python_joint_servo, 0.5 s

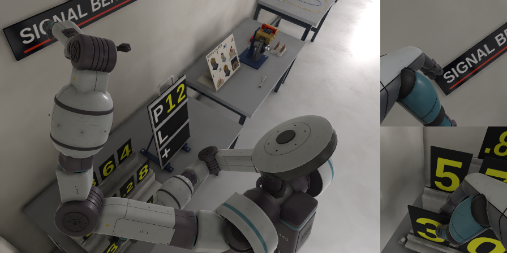R joints 67 -7 -93 95 11 -73 100, 429 457 136, -9 42 -90, 97 23 0, 5, tips 22 44 153, 30 69 155, 6 70 155. L joints 119 46 -36 94 55 -98 28, 717 338 962, 49 0 -87, -87 0 -49, 119, tips 21 14 152, 30 -130 154, 6 -130 154. Torso joints 510. Camera -5 595 1511, 40 -50 -77, -68 -73 11
right.servo_j([1.171, -0.120, -1.615, 1.661, 0.189, -1.278, 1.743])
right.gripper.move(0.005)
right.move_thumb(0.022, 0.044, 0.153)
right.move_index(0.030, 0.069, 0.155)
right.move_middle(0.006, 0.070, 0.155)
left.servo_j([2.085, 0.798, -0.636, 1.642, 0.954, -1.711, 0.484])
left.gripper.move(0.119)
left.move_thumb(0.021, 0.014, 0.152)
left.move_index(0.030, -0.130, 0.154)
left.move_middle(0.006, -0.130, 0.154)
torso.move(0.510)

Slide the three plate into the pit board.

right.servo_j([1.171, -0.119, -1.615, 1.663, 0.189, -1.280, 1.744])
right.gripper.move(0.000)
right.move_thumb(0.023, 0.056, 0.150)
right.move_index(0.029, 0.059, 0.152)
right.move_middle(0.006, 0.066, 0.153)
